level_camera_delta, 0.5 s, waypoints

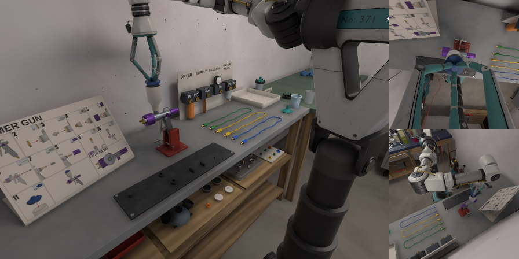R -165 182 780, 5 100 1, 92 -5 38, 12, tips 0 -11 198, 11 7 199, -11 7 199. Base. Camera 530, -1 46 89, 100 2 0

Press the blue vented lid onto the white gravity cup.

R500506502501500500505t500517494i472485486m528485486 B500500500
